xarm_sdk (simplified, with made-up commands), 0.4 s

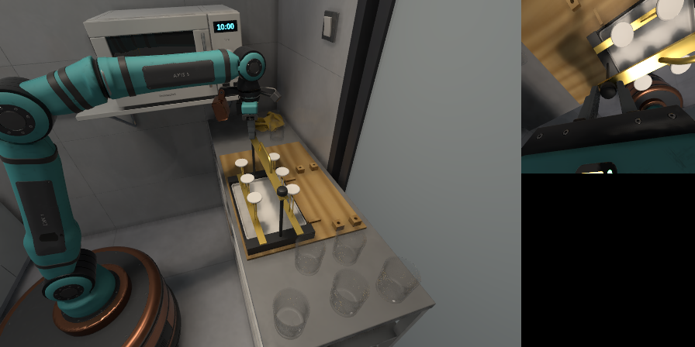R 769 -74 1011, 0 0 -100, -54 -84 0, 32. Base. Camera 421 -724 1420, 39 67 -63, 85 -52 -3
arm.set_servo_cartesian([768.8, -74.2, 1010.5, 179.9, -0.2, -32.4])
arm.set_gripper_position(246)
base.move(0.0, 0.0, 0.0)

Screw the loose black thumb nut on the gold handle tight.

arm.set_servo_cartesian([768.7, -74.4, 1011.2, 179.9, -0.1, -38.1])
arm.set_gripper_position(0)
